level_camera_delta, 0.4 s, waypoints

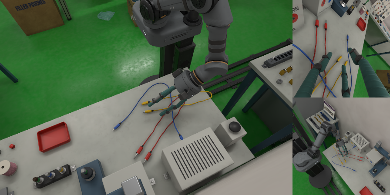R 20 719 390, -70 69 -18, -67 -73 -17, 65. Base. Camera 815, -3 86 52, 100 4 0

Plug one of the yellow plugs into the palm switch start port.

R496501504500507500500 B500500500
